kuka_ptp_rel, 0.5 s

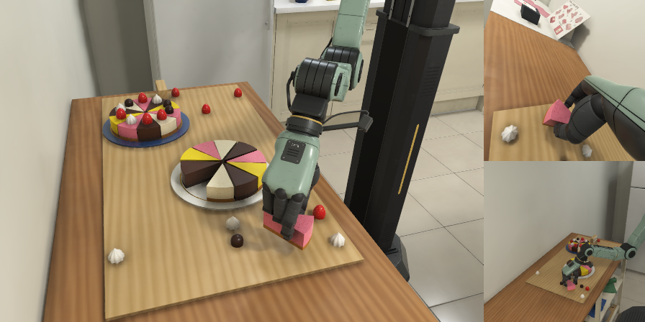R joints -53 31 81 -3 -75 6, 498 558 79, 0 1 -100, 68 73 1, 20, tips 19 28 148, 20 82 150, 8 52 81, -13 50 71. Torso joints 692. Base. Camera 753 1066 579, -25 -80 -55, -96 29 1

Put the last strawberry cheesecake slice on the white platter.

PTP_REL {A1 0.17, A2 -0.04, A3 2.94, A4 -4.44, A5 -3.53, A6 6.60}
GRIP(4.9)
